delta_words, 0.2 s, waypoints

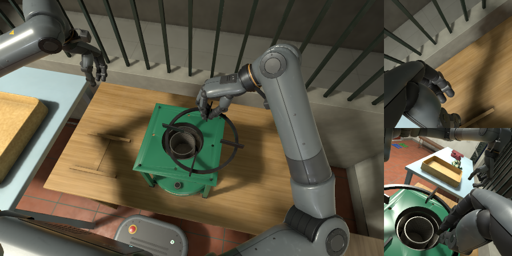R 51 463 304, -19 97 -15, -96 -15 24, 0, tips 17 40 123, 24 54 125, 6 54 124, -13 53 120. L -304 491 456, -2 90 -43, -16 -42 -89, 29, tips 17 -24 124, 26 -69 125, 6 -69 125, -13 -40 66. Base. Camera 1520, 1 87 49, 100 -1 0

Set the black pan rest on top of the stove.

R left 40 down 24 away 15 ccw 3 tipleft 1t504528486i498480491m500494497r500499500 L right 0 tipaway 0 open 1t500500501i500500500m500500500r500500500 B500500500
